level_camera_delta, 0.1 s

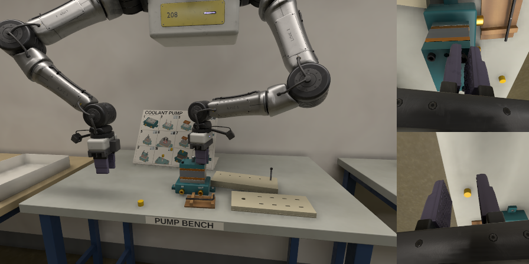R -304 250 641, 0 100 0, 4 0 100, 34. L 11 251 711, 1 100 0, -37 0 -93, 9. Base. Camera 1240, 0 21 98, 100 1 0

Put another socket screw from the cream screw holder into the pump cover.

R499500500 L500501500500533500515 B500500500
